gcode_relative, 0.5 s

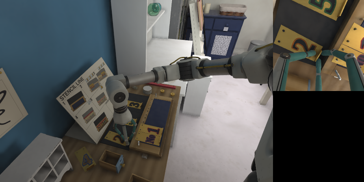R 513 -117 16, -10 0 -99, -99 0 10, 18, tips 0 -15 200, 13 8 200, -13 8 200. Base. Camera 257 343 716, 32 -73 -60, -92 -39 -2

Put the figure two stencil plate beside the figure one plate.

G91 G1 X5.1 Y0.2 Z0.5 A0.2 B-11.5 C0.0 S17.9
